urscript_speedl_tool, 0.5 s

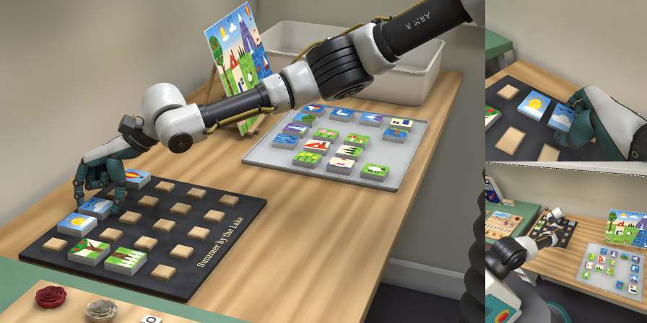R -246 659 1228, -10 96 -25, -93 -1 36, 36, tips 15 12 124, 15 82 126, 6 44 64, -11 42 57, -22 41 52. Base. Camera 686, 1 42 91, 100 -3 0

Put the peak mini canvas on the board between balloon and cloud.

speedl(in_tool([0.017, -0.002, -0.063, 0.03, -0.04, -0.06]), a=5)
rq_move(160)
set_thumb([0.000, 0.000, 0.000])
set_index([0.000, 0.000, 0.000])
set_middle([0.000, 0.000, 0.014])
set_ring([0.000, -0.003, 0.005])
set_little([0.001, -0.005, 0.009])
set_base([0.000, 0.000, 0.000])
